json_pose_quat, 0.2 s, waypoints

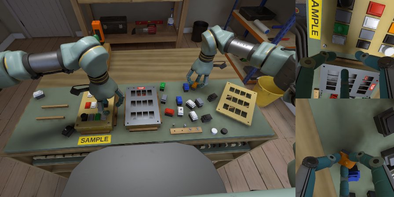R 587 -285 54, 0 1 -100, -79 61 0, 20, tips 0 -18 145, 16 8 146, -16 8 146. L 433 122 112, 0 -1 -100, 75 67 0, 43, tips 0 33 147, 24 -14 147, -24 -14 147. Base. Head -4 52. Camera 102 -6 577, 61 -4 -79, -7 -100 0
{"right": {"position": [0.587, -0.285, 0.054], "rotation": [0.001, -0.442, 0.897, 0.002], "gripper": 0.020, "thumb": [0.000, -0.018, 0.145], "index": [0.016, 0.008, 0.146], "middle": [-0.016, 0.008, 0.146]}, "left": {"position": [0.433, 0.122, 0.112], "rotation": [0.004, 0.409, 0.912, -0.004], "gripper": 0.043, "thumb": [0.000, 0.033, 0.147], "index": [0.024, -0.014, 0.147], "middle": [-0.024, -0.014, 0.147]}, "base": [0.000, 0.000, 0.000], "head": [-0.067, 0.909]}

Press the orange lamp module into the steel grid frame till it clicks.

{"right": {"gripper": 0.006, "thumb": [0.000, -0.012, 0.142], "index": [0.006, 0.005, 0.141], "middle": [-0.005, 0.004, 0.141]}, "left": {"position": [0.422, 0.157, 0.112], "rotation": [0.003, 0.510, 0.860, -0.004], "gripper": 0.030, "thumb": [0.000, 0.028, 0.145], "index": [0.015, -0.009, 0.144], "middle": [-0.016, -0.009, 0.144]}}
